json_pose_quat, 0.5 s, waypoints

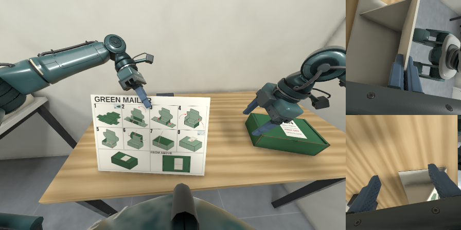R 423 -247 199, 17 21 -96, -98 -1 -18, 80. L 443 117 240, -42 -51 -75, -86 -2 50, 3. Base. Head 4 40. Camera 114 6 473, 76 5 -65, 7 -100 0
{"right": {"position": [0.423, -0.247, 0.199], "rotation": [0.136, -0.712, 0.689, 0.012], "gripper": 0.080}, "left": {"position": [0.443, 0.117, 0.240], "rotation": [0.356, 0.714, -0.603, 0.005], "gripper": 0.003}, "base": [0.000, 0.000, 0.000], "head": [0.069, 0.701]}

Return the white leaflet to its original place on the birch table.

{"right": {"rotation": [0.138, -0.712, 0.688, 0.009]}, "left": {"position": [0.443, 0.117, 0.241], "gripper": 0.028}, "base": [0.000, -0.001, 0.000]}
